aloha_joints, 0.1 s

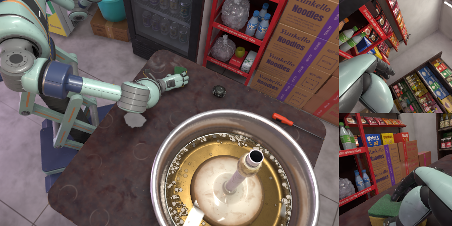R joints 75 22 -138 86 -31 -56 -170, 607 -64 26, 42 64 -64, 91 -31 29, 35, tips 17 20 125, 21 69 125, 4 72 127, -13 73 122. L joints 21 19 -7 135 35 -53 92, 534 104 461, 37 -93 6, -92 -38 -4, 96, tips 15 12 123, 21 -106 124, 4 -106 125, -13 -107 122. Torso joints 466. Camera 365 -818 1151, 11 44 -89, 97 -26 -1
[0.361, 0.325, -0.117, 2.348, 0.605, -0.927, 1.610, 1.00, 0.015, 0.012, 0.123, 0.021, -0.106, 0.124, 0.004, -0.106, 0.125, -0.013, -0.107, 0.122, 1.317, 0.388, -2.403, 1.498, -0.535, -0.973, -2.961, 0.37, 0.017, 0.020, 0.125, 0.021, 0.069, 0.125, 0.004, 0.072, 0.127, -0.013, 0.073, 0.122, 0.466]

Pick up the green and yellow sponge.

[0.361, 0.325, -0.117, 2.350, 0.605, -0.928, 1.610, 1.00, 0.015, 0.012, 0.123, 0.021, -0.106, 0.124, 0.004, -0.106, 0.125, -0.013, -0.107, 0.122, 1.363, 0.417, -2.406, 1.576, -0.507, -0.985, -2.995, 0.21, 0.015, 0.026, 0.124, 0.021, 0.067, 0.125, 0.004, 0.066, 0.125, -0.013, 0.072, 0.122, 0.466]
